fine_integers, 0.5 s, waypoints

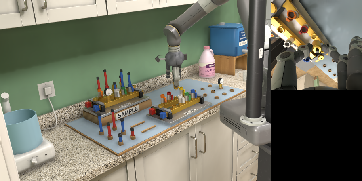R 509 219 1041, 8 -3 -100, 96 -27 9, 20, tips 0 -22 175, 30 103 173, 0 21 177, -30 95 176. Camera -887 789 1502, 92 -23 -31, -27 -96 -9
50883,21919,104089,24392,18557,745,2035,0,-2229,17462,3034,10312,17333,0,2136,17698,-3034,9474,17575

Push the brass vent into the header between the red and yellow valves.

50417,22544,101453,24405,18682,848,537,0,737,16029,3034,10836,16972,0,-2379,15099,-3034,9484,17568
